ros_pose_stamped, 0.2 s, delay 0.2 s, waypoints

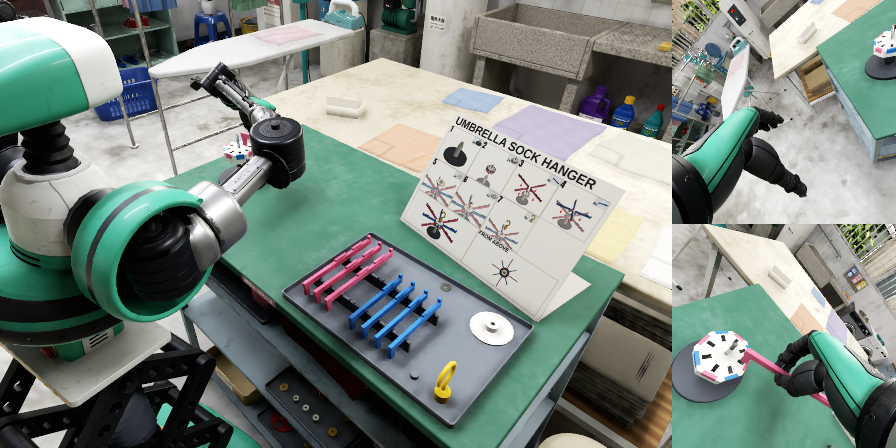R 602 103 1015, 6 -8 -100, 100 3 6, 3, tips 15 38 124, 23 56 126, 7 56 125, -10 43 56, -22 41 51. L 397 563 1132, 0 0 -100, -100 0 0, 96, tips 15 12 123, 21 -106 124, 4 -106 125, -13 -107 122, -28 -104 102. Base. Camera -218 -692 1578, 66 44 -61, 56 -83 0
right_pose: {position: {x: 0.6017, y: 0.1032, z: 1.0154}, orientation: {x: 0.696, y: 0.716, z: -0.008, w: 0.048}}
right_gripper: {position: 0.0031}
right_thumb: {thumb_x: 0.0148, thumb_y: 0.0381, thumb_z: 0.1242}
right_index: {index_x: 0.0235, index_y: 0.0561, index_z: 0.1255}
right_middle: {middle_x: 0.0066, middle_y: 0.0562, middle_z: 0.1253}
right_ring: {ring_x: -0.0100, ring_y: 0.0432, ring_z: 0.0557}
right_little: {little_x: -0.0219, little_y: 0.0414, little_z: 0.0507}
left_pose: {position: {x: 0.3968, y: 0.5631, z: 1.1316}, orientation: {x: 0.707, y: -0.707, z: 0.001, w: 0.001}}
left_gripper: {position: 0.0960}
left_thumb: {thumb_x: 0.0150, thumb_y: 0.0120, thumb_z: 0.1231}
left_index: {index_x: 0.0211, index_y: -0.1057, index_z: 0.1242}
left_middle: {middle_x: 0.0040, middle_y: -0.1062, middle_z: 0.1253}
left_ring: {ring_x: -0.0125, ring_y: -0.1069, ring_z: 0.1215}
left_little: {little_x: -0.0281, little_y: -0.1044, little_z: 0.1022}
base: {forward: 0.0000, left: 0.0000, turn_left: 0.000}

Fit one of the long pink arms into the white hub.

right_pose: {position: {x: 0.6056, y: 0.1009, z: 0.9974}, orientation: {x: 0.696, y: 0.716, z: -0.009, w: 0.048}}
right_gripper: {position: 0.0000}
right_thumb: {thumb_x: 0.0168, thumb_y: 0.0523, thumb_z: 0.1188}
right_index: {index_x: 0.0220, index_y: 0.0492, index_z: 0.1227}
right_middle: {middle_x: 0.0058, middle_y: 0.0483, middle_z: 0.1214}
right_ring: {ring_x: -0.0101, ring_y: 0.0434, ring_z: 0.0556}
right_little: {little_x: -0.0211, little_y: 0.0406, little_z: 0.0511}
left_pose: {position: {x: 0.3975, y: 0.5640, z: 1.1315}, orientation: {x: 0.708, y: -0.707, z: 0.000, w: 0.000}}
base: {forward: 0.0003, left: -0.0005, turn_left: 0.001}
